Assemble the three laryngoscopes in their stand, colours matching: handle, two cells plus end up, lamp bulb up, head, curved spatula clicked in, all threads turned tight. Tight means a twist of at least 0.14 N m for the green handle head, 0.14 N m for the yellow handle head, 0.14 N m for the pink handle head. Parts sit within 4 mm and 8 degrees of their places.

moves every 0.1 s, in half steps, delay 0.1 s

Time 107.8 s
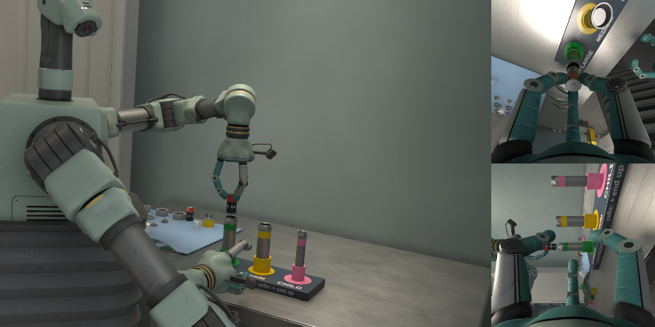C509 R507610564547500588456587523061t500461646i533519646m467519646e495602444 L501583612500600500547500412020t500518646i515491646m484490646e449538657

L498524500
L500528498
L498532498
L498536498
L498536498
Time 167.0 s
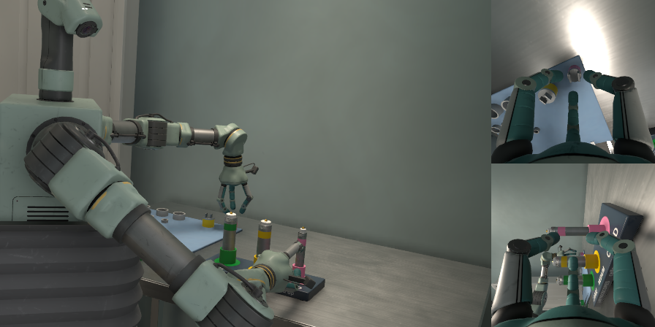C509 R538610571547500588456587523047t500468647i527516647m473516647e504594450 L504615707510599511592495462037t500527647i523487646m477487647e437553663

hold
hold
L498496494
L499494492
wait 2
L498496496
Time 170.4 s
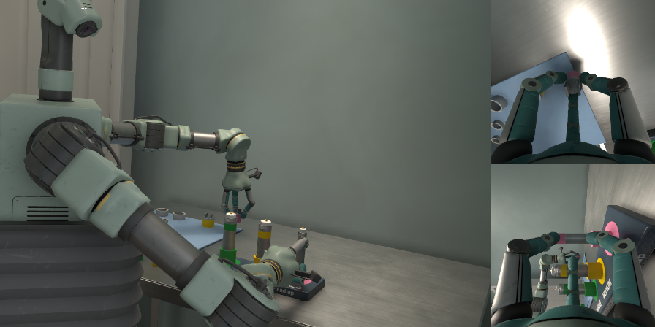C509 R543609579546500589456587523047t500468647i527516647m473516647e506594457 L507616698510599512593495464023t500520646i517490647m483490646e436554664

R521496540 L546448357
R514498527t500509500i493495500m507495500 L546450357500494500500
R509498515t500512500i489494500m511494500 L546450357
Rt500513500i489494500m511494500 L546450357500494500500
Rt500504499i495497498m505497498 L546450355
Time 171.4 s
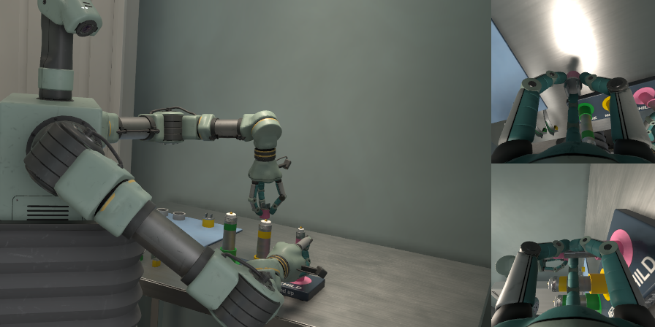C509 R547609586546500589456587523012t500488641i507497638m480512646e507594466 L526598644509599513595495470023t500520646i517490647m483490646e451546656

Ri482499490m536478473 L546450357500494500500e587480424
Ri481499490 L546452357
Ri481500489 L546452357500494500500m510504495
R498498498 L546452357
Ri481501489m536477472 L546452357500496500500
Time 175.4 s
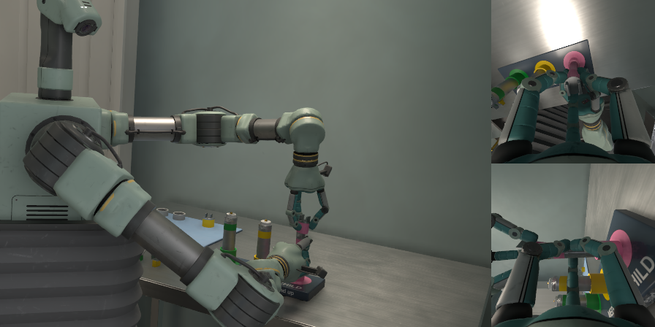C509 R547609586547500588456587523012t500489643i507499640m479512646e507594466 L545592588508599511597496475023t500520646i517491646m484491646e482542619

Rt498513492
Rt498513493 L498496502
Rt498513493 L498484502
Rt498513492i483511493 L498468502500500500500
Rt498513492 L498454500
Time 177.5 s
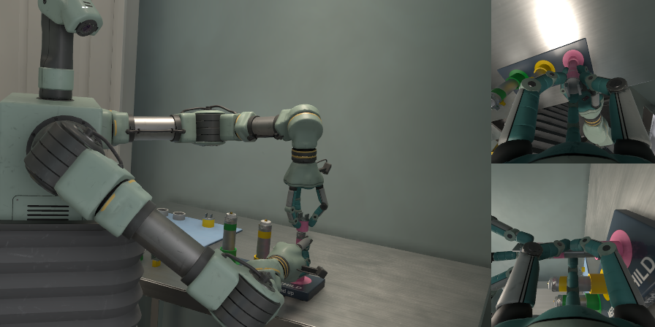C509 R547609586547500588456587523012t500488643i507499641m479512646e507594466 L545591588509599508596494473023t500520647i517490646m482490647e481542622

Rt498512493 L496510500
Rt498513493
Rt498513493m537474465 Lt499492496m511505495
Rt498513492 Lt499491496i489507495m513506494
Rt498513492 Lt499490495i488508494m514507493
Rt498513492 Lt500491496i489508494m513507494
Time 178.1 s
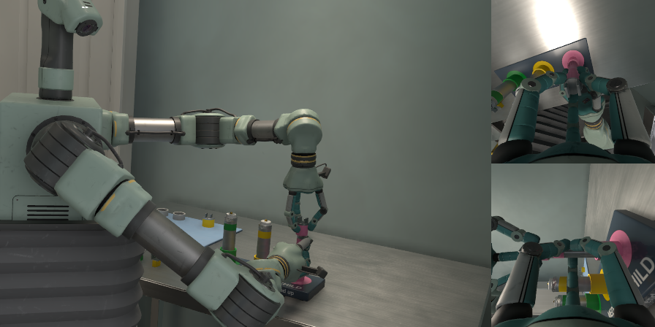C509 R547609586547500588456587523012t500488643i507499640m479511646e507594466 L545593588509599508596493473024t500520646i517490646m482490647e481543622

Rt498513493 Lt500496499i495504498m506503498
Rt498513493 Lt500501500i501500500m499500500
Rt498513493 Lt500502500i502499500m498499500
Rt498513492 Lt500503500i503498500m497498500
Rt498513492 Lt500504500i503498500m497498500
Rt498513492
Rt498513493 Lm498499500
Rt498513493 Lt500501500i501500500
Rt498513493 L498496500493500508500t500501500i501500500
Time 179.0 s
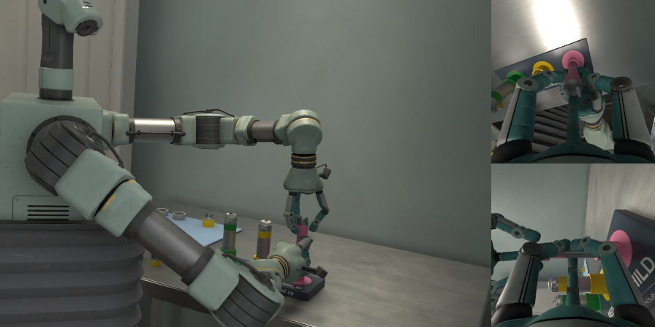C509 R547609586547500588456587523012t500488643i507499640m479511646e507594466 L545593588509599508596494473033t500525646i521487646m478488647e481543622

Rt498513493 L500494502487498517500
Rt498513493 L502492502483468517500
Rt498513492i483512494 L500494502485426511500i501500500
Rt498513492 L498494500492388505500
Rt498513492 L496496500496366502500
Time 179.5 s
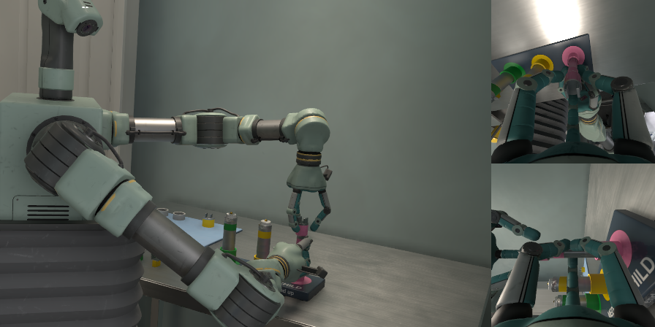C509 R547609586547500588456587523012t500488643i507499640m479511646e507594466 L545593588501600501599499486035t500525646i522487646m478487647e482543620

Rt498513493 L496496500500356500500
Rt498513493 L496496500500354500500e506504494
Rt498513493 L496498500500352500500
Rt498513493 L496496500500352500500e504496494
Rt498513493 L496496500500352500500e504498494
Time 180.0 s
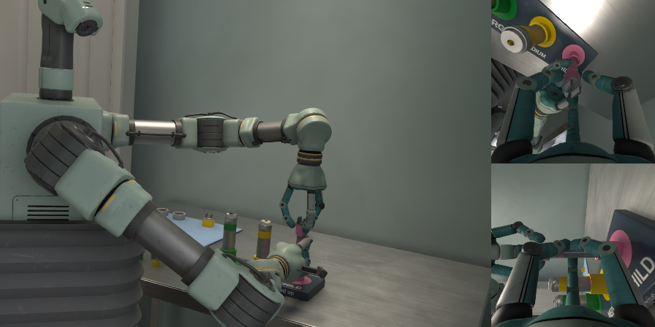C509 R547609586547500588456587523012t500488643i507499640m479511646e507594466 L545592588500600500570500571035t500525646i522487646m478487647e482545619

Rt498513493 L496496500500352500500
Rt498513493 L498498500500352500500e507498492
Rt498513493 L498498500500354500500t500499500i499500500m502501500
Rt498513493 L498498500500384500500t500495500i496502500m505503500
Rt498513493 L496498500500426500500
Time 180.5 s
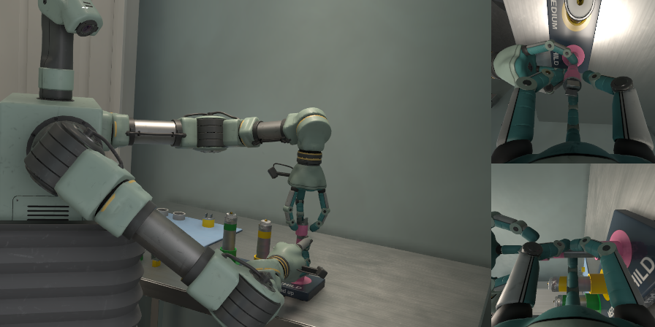C509 R547609586547500588456587523012t500488643i507499641m479511646e507594466 L545592588500600500470500595034t500525646i522487646m478488647e482545619

Rt498513493 L496500500t500495500i496502500m505503500
Rt498513493 Lt500498500i500499500m505503500
Rt498513493m537474466 Lt500501500i501500500m505503500
Rt498513492 Lt500497499i495503498m504502498
Rt498512492i484512494 Lt500492497i489506496m508504495
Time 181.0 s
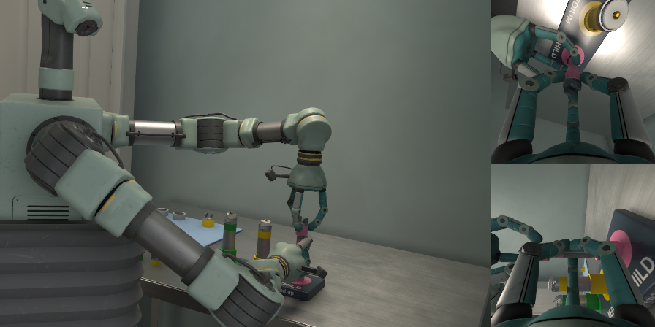C509 R547609586547500588456587523012t500488643i507499641m479511646e507594466 L545592588500600500449500586026t500522647i521488647m484491648e482546619

Rt498512492 Li490506496m507504496
Rt498513493i483512494 L496498500500502500500t500492496i490506495m508505495
Rt498513493 L496498500500532500500t500492497
Rt498513493m538474465 L496498500500576500500i490507496
Rt498513493 L496498500500616500500t500493497i491507496m509504496
Rt498513493 L496498500500638500500
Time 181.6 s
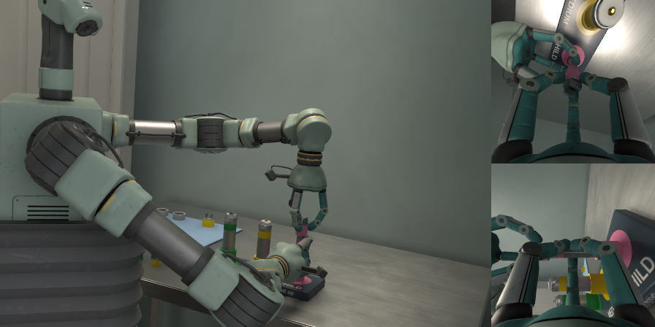C509 R547609586547500588456587523012t500488643i507499641m479511646e507594466 L545593588500600500461500592023t500520646i518488646m484492646e482545619

Rt498513493 L498498500500646500500
Rt498513493 L498498500500648500500
Rt498513493 L498498500500650500500i492509495m510503496
Rt498513493 L496498500500650500500
Rt498513493 L496498500498650500500
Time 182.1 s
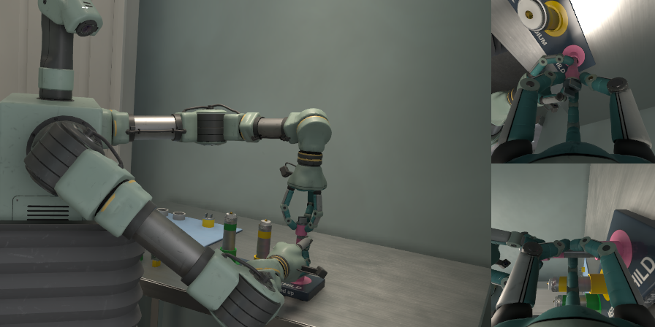C509 R547609586547500588456587523012t500488643i507499641m479511646e507594466 L545593588500600500561500579023t500520646i518489646m484491646e482539619

Rt498513493 L496498502498650500500
Rt498513493m537474466 L496498502498650500500e500490496
Rt498512493 L498498502500652498500
Rt498512493i484512494 L498498500500652498500t500492497i490510495m511505495
Rt498512493m537475467 L498498500500652498500t500490496i488511494m512505494
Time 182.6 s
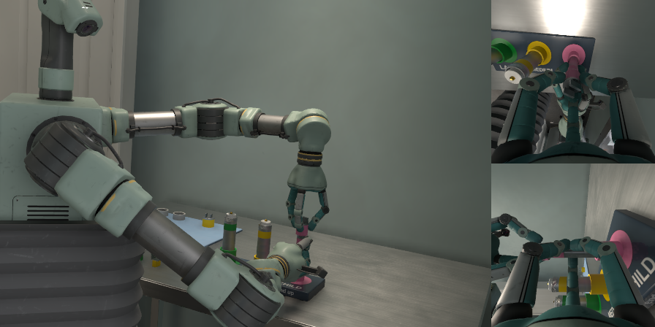C509 R547609586547500588456587523012t500488643i507499641m479511646e508594466 L545593588499600500600501501024t500520646i519489646m484491646e482536620

Rt498512493 L496498500500650500500i487511493m513506493
Rt498512493 L496498500500650500500
Rt498512493 L498498500500650500500i488511493
Rt500518488i480493484m536480475 L498498500500650500500m513505494
L498498500500650500500
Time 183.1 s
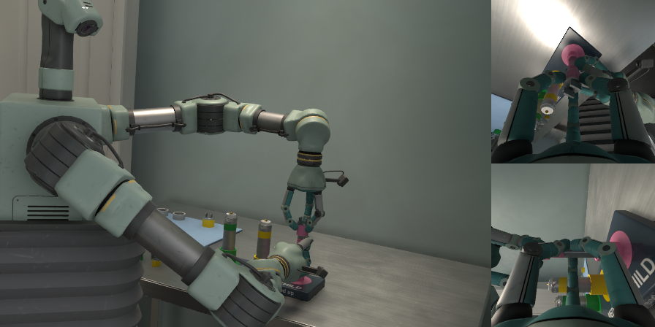C509 R547609586547500588456587523012t500488643i507499641m479511646e508594466 L545593588500600500554500416023t500520646i518489646m484491646e481532619

L498498500500652500500
Rm537479473 L498498500500652500500
L498498500500652500500e505500490
L498498500500650500500
L498498498500650500500i489510494m512504495
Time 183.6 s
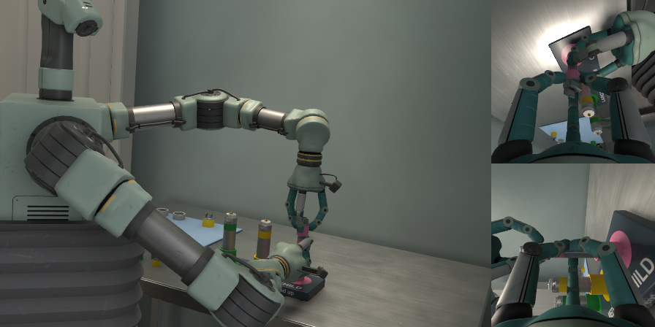C509 R547609586547500588455586523012t500489643i506498640m479512647e507594466 L545593588500600500448500414023t500520646i518489646m484491646e481529619

L498498498500618500500t500496498i495505498m505502498
L498496498500576500500t500501500i500499500m499500500
Lt500502500i501499500m498499500
Lt500502500i503498500m498498500
Lt500502500i504499500m498497500
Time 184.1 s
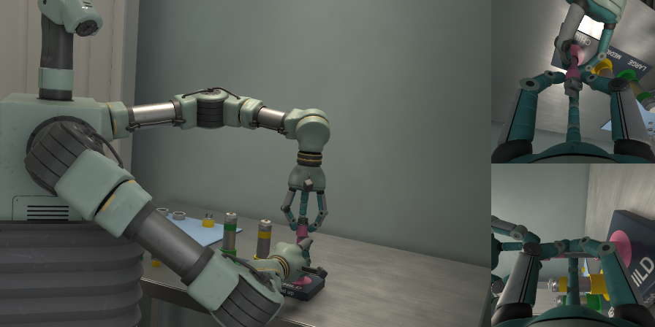C509 R547609586547500588455586523012t500489642i506498640m479512647e507594466 L545593588500600500408500460027t500522647i519488646m482492647e481528618

Li502499500
Lt500501500
Lt500501499
L496498500500498500500
L496498500500466500500
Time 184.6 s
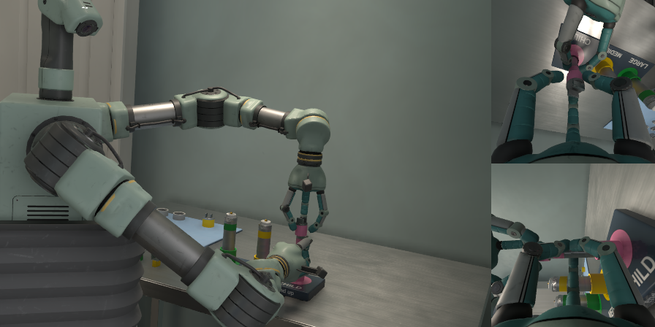C509 R547609586547500589455586523012t500489642i506498640m480513647e507594466 L545593588500600500408500462033t500525647i521487646m480489647e481528618

L496498500500422498500t500499500
L496496500500382498500m498499499
L496496500500360498500t500500501m498499499
L496496500500352500500i501500500m498499500
L496498500500350500500
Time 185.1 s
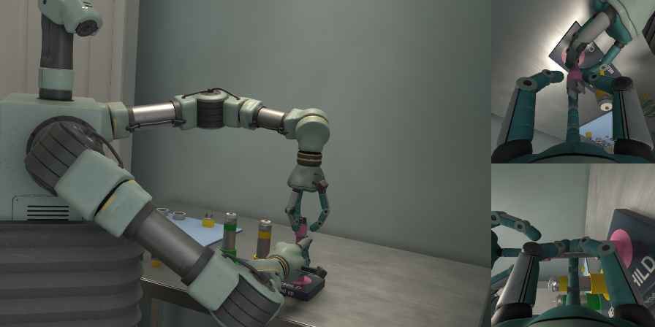C509 R547609586546500589455586523012t500489642i506498640m480513647e507594466 L545593588500600501437501422033t500525646i521487646m479488646e481529619

L496498500500348500500
L496498498500348498500e504522498
L496496500500348498500
L496498500500348498500
L496496500500346500500
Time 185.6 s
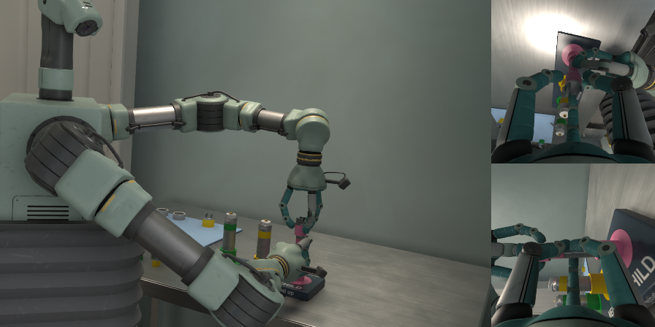C509 R547609586546500589455586523012t500489642i506498640m480513647e507594466 L545593588500600501533501406035t500525647i522487646m478487646e481531619

L496496500500346500500
L496498500500346500500
L496498498500348500500
Rm536477473 L496498500500348500500e509526493
L496496500502348498500
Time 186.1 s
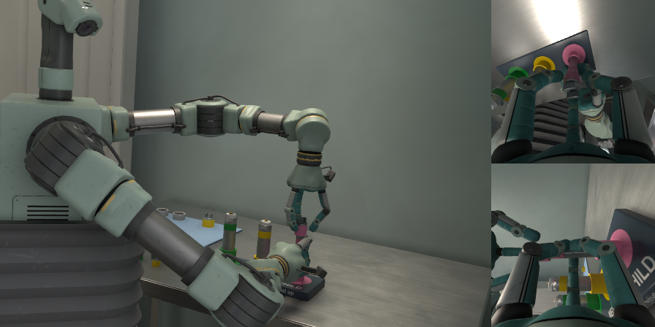C509 R547609586546500589455586523012t500489642i506498640m480513647e507594466 L545593588500600500598501480035t500525647i522487646m478487646e482534620

L496498500502348500500
L496498500500348500500
L496496498500346500500
L496498498500346498500
L496496500500346500500e502530494
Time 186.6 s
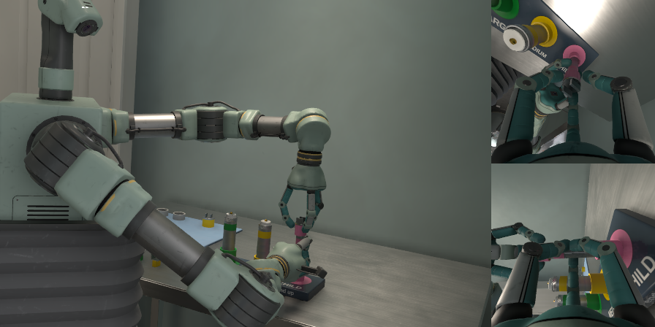C509 R547609586546500589455586523012t500489642i506498640m480512647e507594466 L545592588499600500568500573035t500525647i522487646m478487646e482539620

L496498500500348500500
L496498500500348500500
L496498500502350500500t500498499i499500500m501500500
L496498498502380500500t500494499i497502500m504502500
L496500498500424500500t500495500
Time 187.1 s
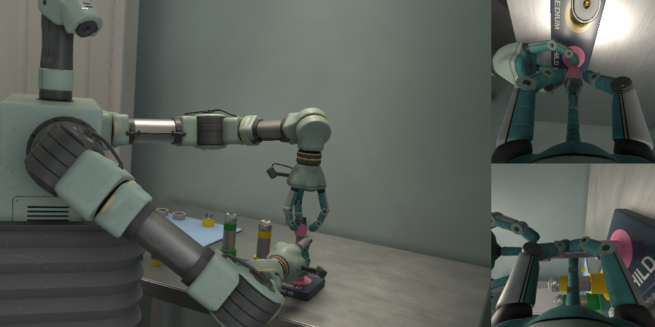C509 R547609586546500589455586523012t500489642i506498640m480512647e508594466 L545592588500600500473500596035t500525647i522487646m478487646e482544619

Lt500498500i497502500m504502500
L496500500t500502500i496502500m504502500
Lm504502500
Li496502500m504502500
Lt500496499i497502499m503502499
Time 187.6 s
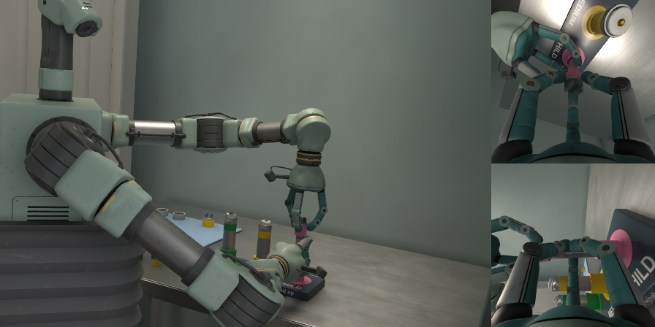C509 R547609586546500589455586523012t500489642i506498640m480512647e508594466 L545593588499600500443500582027t500524647i518490647m483490647e482545619

Lt500491497i492505496m508505495
L498498500500502500500t500488495i487507493m513507492
L498498500500532500500t500490496m512507493
L496498500500578500500t500493498i492505496m509504496
L496496500500618500500
L496496500500640500500
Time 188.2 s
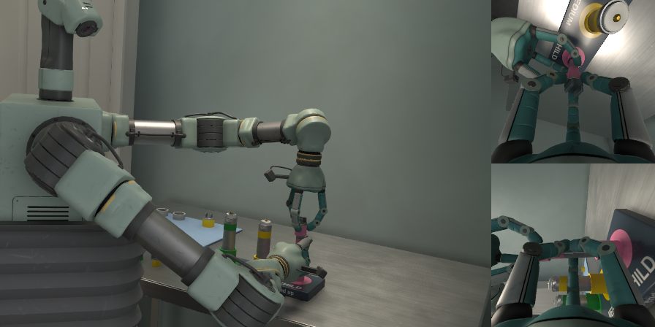C509 R547609586546500589455586523012t500489642i506498639m479512647e508594466 L545593588499600500462500592023t500521646i517490646m484491646e482544619

L498498500500648500500
L498498500500652500500
L498498500500652500500
L496498500500652500500
L496498500500652500500
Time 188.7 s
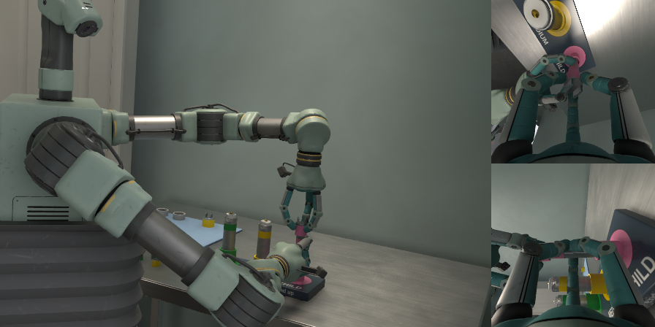C509 R547609586547500588456586523012t500489642i506498639m479512647e508594466 L545593588499600501548500588023t500521646i517490646m484491646e482539620

L496498500500654500500
L498498500500654500500
L498498500500654502500
L498498500500652502500t500494497i491505495e501488492
L496498500500652502500t500493497i489506495m511506495
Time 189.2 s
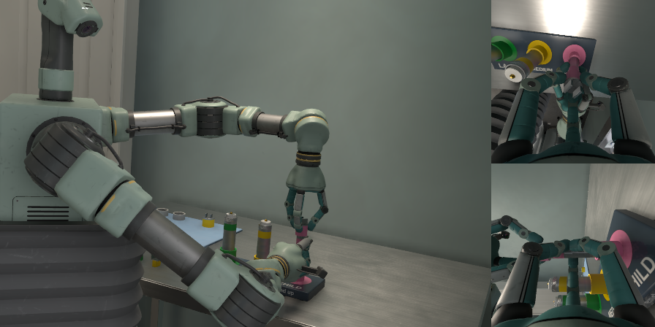C509 R547609586547500588456586523012t500489642i506498640m479512647e508594466 L545593588500600501600500494023t500521646i517489646m484490646e481534620

L496498500500652502500t500494498i491506496m510505496
L496496500500654500500m510505495
L496496500498654500500t500494497i491507495m511505494
L498498500498654500500
L498498500500654502500t500495498i492506496m510505495
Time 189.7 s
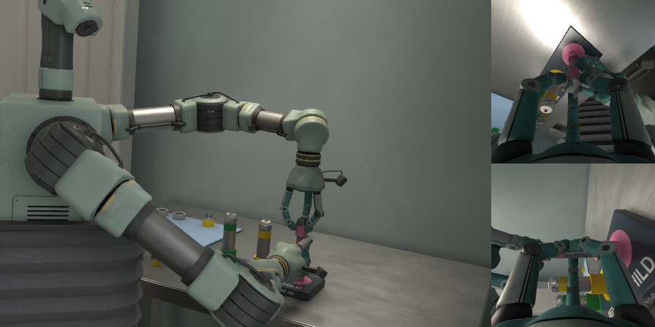C509 R547609586547500588455586523012t500489642i506498639m479512647e507594466 L544593588500600501547501411023t500520646i517489646m484490646e481531620

L498496500500654500500t500494498i491506496m511505495
L496496498500654500500e505494490
L496496498500654500500
L496498500500652500500t500493497m512505494
L496498500500652500500t500495498i493505497m510503496
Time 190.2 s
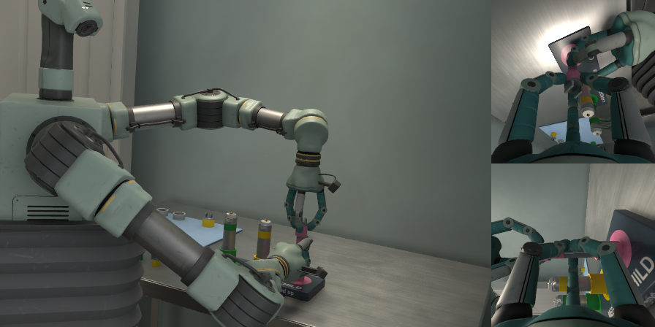C509 R547609586547500588455586523012t500489642i506498639m479512647e507594466 L545593588500600500457500410024t500521646i516489646m484490646e481529619

L498496500500620500500t500498499i497502498m504502498
L496494500500576502500t500501500i501500500m499500500
Lt500502500i501499500m498499500
Lt500503500i503499500m498498500
L498496500500504500500t500503500i503499500m498498500
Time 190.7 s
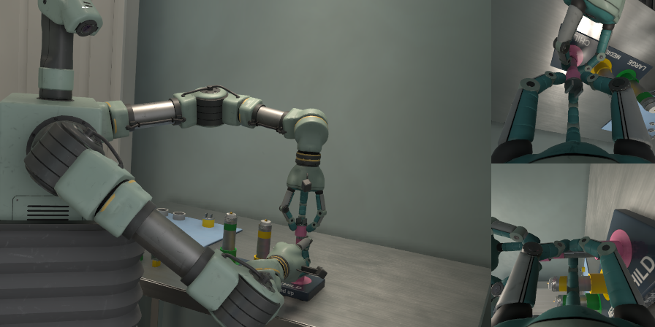C509 R547609586547500588455586523012t500489642i506497639m479512647e507594466 L545593588500600500408500462028t500523646i518488646m481490647e481527619

Lt500502500
Li502499500m498498500
L496498500m498499500
Li502500501
hold
L496498500500498500500
L498498500500468500500
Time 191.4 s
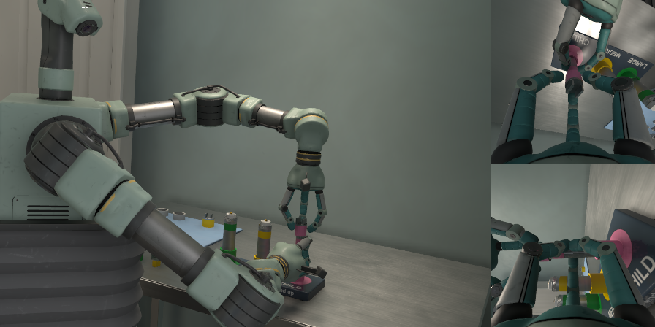C509 R547609586547500589455586523012t500489642i506497639m479512647e507594466 L545593588500600500407500463034t500525646i522487647m478487647e481527619

L498498500500428500500
L498498500500390500500
L496498498502368500500e504520496
L496498500502360500500
L496498500500356500500
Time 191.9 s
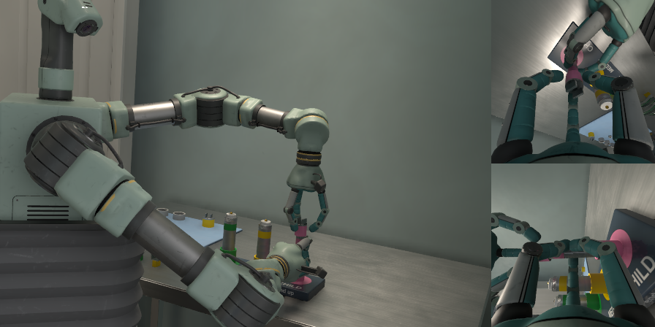C509 R547609586546500589455586523012t500489642i506498639m479512647e507594466 L545593588500600500442500419035t500525646i522487647m478487647e481529619

L496498500500356500500
L496496500500356500500
L496496500502356500500
L496498500502356500500
L498498500502356500500
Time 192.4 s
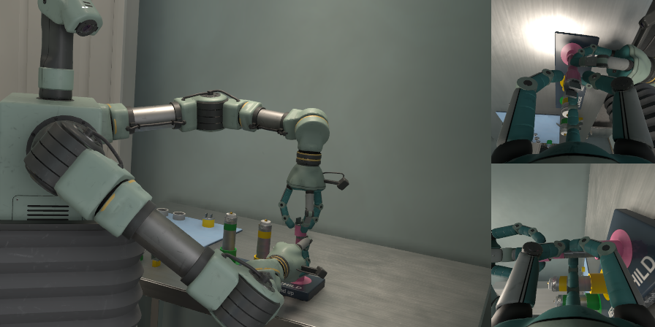C509 R547609586547500589455586523012t500489642i506497639m479512647e507594466 L544593588499600500524500403035t500525646i522487647m478487647e481531619

L496498500500356500500
L498498500500356498500
L496498500500356498500
L496498500500356500500e506528496
L496498500500356500500
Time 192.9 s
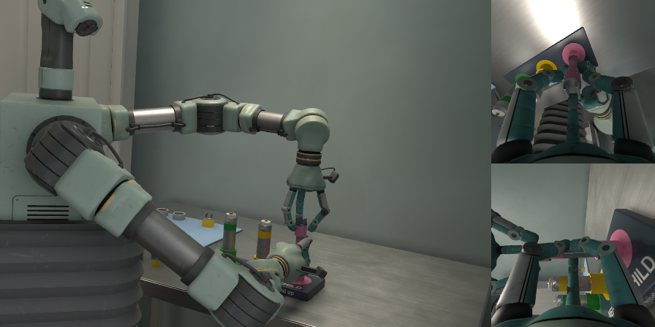C509 R547609586547500589455586523012t500489642i506497639m479512647e507594466 L544593588500600500594500465035t500525646i522487647m478487647e481533620

L496498500500356500500
L498498500502356500500
L496498500500356500500
L496496500500356500500
L496498500500356500500
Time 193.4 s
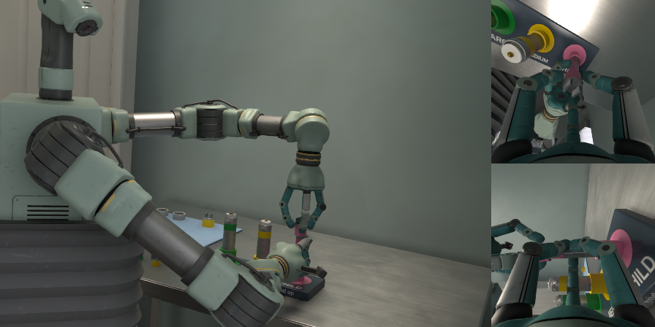C509 R547609586547500589455586523012t500489642i506497639m479512647e507594466 L544593588500600500576500565035t500525646i522487647m478487647e481538620

L496498500500356502500
L498498498500356500500
L498498498500356500500
Re500502504 L496498498500356500500e505530490
Re504496504 L496498500500356500500t500499501i498501500m502501500
